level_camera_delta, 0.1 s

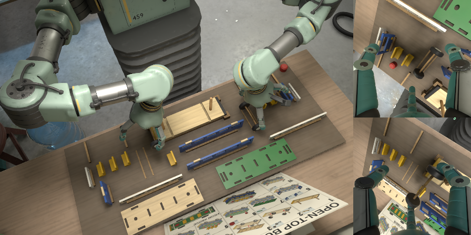R -174 756 327, -32 94 -13, 87 34 36, 117, tips 0 -64 150, 61 30 148, -61 31 148. L 215 808 439, 32 94 13, -11 17 -98, 142, tips 0 82 147, 71 -41 147, -71 -41 147. Base. Camera 914, -8 89 44, 100 9 0

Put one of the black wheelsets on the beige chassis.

R531490545501500500486t500500500i487497502m514497502 L500500500 B500500500
